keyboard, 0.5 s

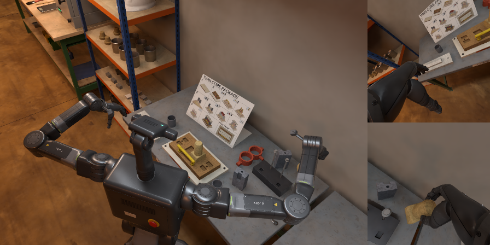R 607 1095 890, 0 100 0, 79 0 61, 40, tips 15 18 124, 24 73 125, 6 73 125, -10 42 57, -22 41 51. L -369 1086 1157, 0 100 1, -62 0 -79, 96, tips 15 12 123, 21 -106 124, 4 -106 125, -13 -107 122, -28 -104 102. Base. Camera 2185, 0 69 72, 100 0 0

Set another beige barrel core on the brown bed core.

R> a41 r87 w44 q2 x15 thumb 0 1 0
